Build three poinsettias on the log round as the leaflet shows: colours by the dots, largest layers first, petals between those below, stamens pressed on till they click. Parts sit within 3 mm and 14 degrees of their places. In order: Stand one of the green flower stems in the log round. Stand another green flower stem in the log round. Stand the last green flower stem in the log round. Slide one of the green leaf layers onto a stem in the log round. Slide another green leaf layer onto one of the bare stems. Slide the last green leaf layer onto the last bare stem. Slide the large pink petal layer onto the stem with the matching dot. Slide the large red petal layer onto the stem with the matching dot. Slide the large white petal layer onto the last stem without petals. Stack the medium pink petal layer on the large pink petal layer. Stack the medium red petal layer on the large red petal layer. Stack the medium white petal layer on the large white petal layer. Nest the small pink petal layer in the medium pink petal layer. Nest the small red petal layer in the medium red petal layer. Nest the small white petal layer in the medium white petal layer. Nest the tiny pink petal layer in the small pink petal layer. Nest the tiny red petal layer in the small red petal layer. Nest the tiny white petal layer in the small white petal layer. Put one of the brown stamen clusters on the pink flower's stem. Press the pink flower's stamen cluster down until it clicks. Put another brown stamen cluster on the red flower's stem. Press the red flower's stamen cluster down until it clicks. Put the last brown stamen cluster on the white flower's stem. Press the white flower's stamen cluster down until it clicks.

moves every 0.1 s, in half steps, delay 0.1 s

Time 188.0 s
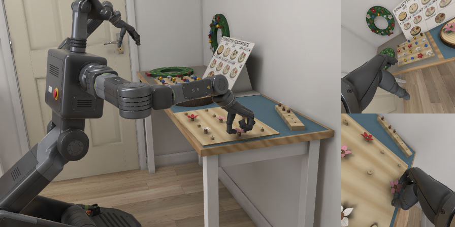C517 R555618557500600500596500529015t517526606i517568607m506544569r490540562l479540556e469567503 L436556760500600500415500447096t515512623i521394624m504394625r487393622l472396602e354557750

R498482501m500500497r500501498l500501498
R497476499
R497472499
R500470500
R500476500
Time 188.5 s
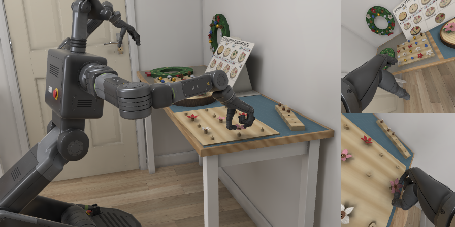C517 R555613557500600500596500529015t517526606i517568607m506544566r490541560l479541554e468567503 L436556760500600500415500447096t515512623i521394624m504394625r487393622l472396602e354557750

R500484500
hold
hold
hold
R495496512
R492496527
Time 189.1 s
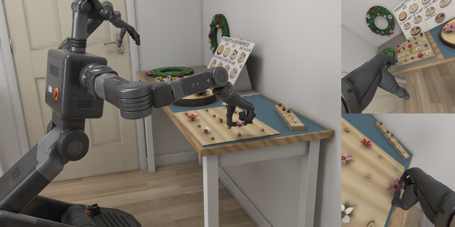C517 R555611558500600500596500529015t517526606i517568607m506544566r490541560l479541554e469567503 L436556760500600500415500447096t515512623i521394624m504394625r487393622l472396602e354557750

R487492555499498498500
R483490578
R478486601499496498500
R475486612500496500500
R473486617498494501500
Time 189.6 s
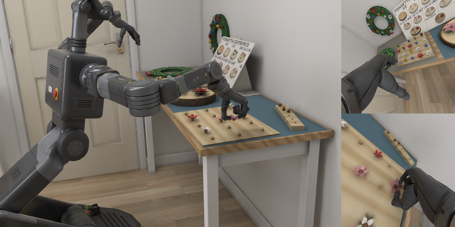C517 R551609574501600499595499530015t517526606i517568607m506544566r490541560l479541554e474566506 L436556760500600500415500447096t515512623i521394624m504394625r487393622l472396602e354557750

R473486617497494499500e566492553
R473484617499494498500e565488560
R475484616499494498500e565484565
R473486617500494500500
R475486616499494498500
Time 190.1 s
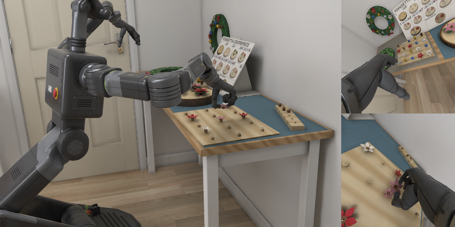C517 R546607602501600498594500535015t517526606i517568607m506544566r490541560l479541554e490564519 L436557760500600500415500447096t515512623i521394624m504394625r487393622l472396602e354556750

R473484617499494498500
R472486616499494498500
R472486616499494498500
R473484617499494498500e543482604
R475486616499494498500e535478606
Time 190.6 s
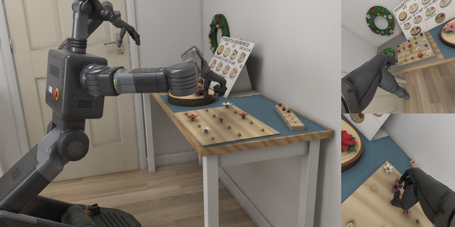C517 R539603634502600497592499540015t517526606i517568607m506544566r490541560l479541554e506561546 L436557760500600500415500447096t515512623i521394624m504394625r487393622l472396602e355557750

R474484615499494498500
R472486616499494498500
R472486616499494498500
R475486616499494498500
R476486614499492498500e498484613
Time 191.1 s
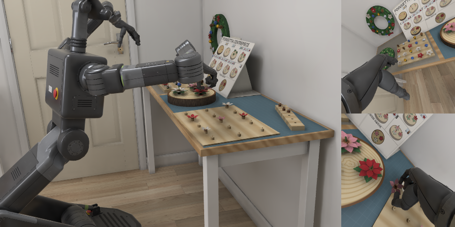C517 R534601659503600496590499544015t517526606i517568607m506544566r490541560l479541554e511558568 L436557761500600500415499447096t515512623i521394624m504394625r487393622l472396602e354557750

R475486616
R474488615501494497500
R472490616
R475490612501496497500
R475490605501496497500e461494608
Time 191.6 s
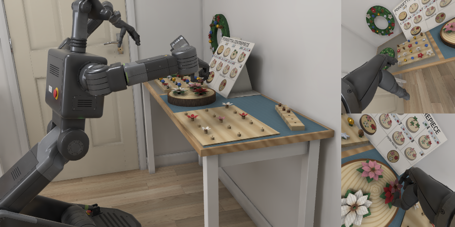C517 R528598691505600495588498548015t517526606i517568607m506544566r490541560l479541554e507555601 L436557761500600500415500447096t515512623i521394624m504394625r487393622l472396602e354557750

R480490593e458494594
R485492568502498499500e465496569
R491494542
R495498516500498500500
hold
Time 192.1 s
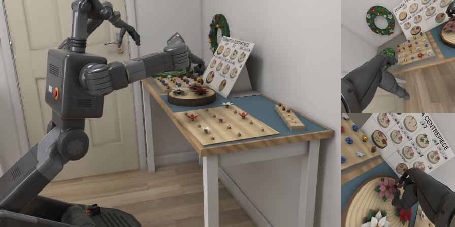C517 R524597706505600494587498550015t517526606i517568607m506544566r490541560l479541554e500554616 L436557761500600500415500447096t515512623i521394624m504394625r487393622l472396602e354557750

R499496498
R500496496502500499500
hold
hold
R499498498
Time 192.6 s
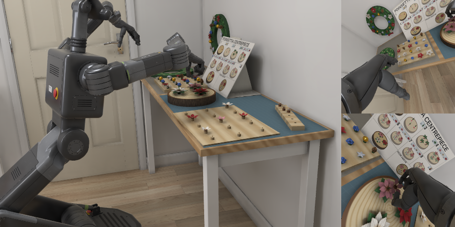C517 R525597706506600495586498550015t517526606i517568607m506544566r490541560l479541554e500554616 L436557760500600500415500447096t515512623i521394624m504394625r487393622l472396602e354557750

hold
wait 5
R502498495
hold
hold
hold
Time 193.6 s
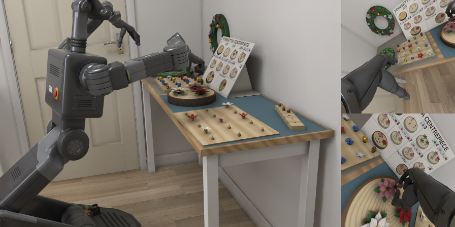C517 R525597706506600495586498550015t517526606i517568607m506544566r490541560l479541554e500554616 L436557761500600500415500447096t515512623i521394624m504394625r487393622l472396602e354557750

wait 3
R497506499
R496514502499500498500
R497520504
R499520503
R500518500
R498514496500502500500
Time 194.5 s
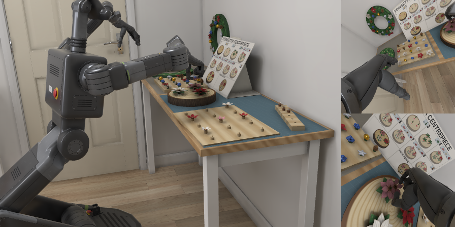C517 R524601707506600494586498550015t517526606i517568607m506544566r490541560l479541554e500557617 L436557761500600500415500447096t515512623i521394624m504394625r487393622l472396602e354557750

R498510496
R498508496
hold
hold
hold
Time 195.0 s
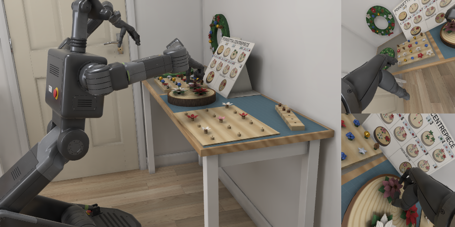C517 R524604707506600494587498550015t517526606i517568607m506544566r490541560l479541554e500558617 L436557761500600500415500447096t515512623i521394624m504394625r487393622l472396602e354557750

R501504497
R501512497
R501516497
R499512498t500502500r500501499
R498506496t500501500i500499500r500500499
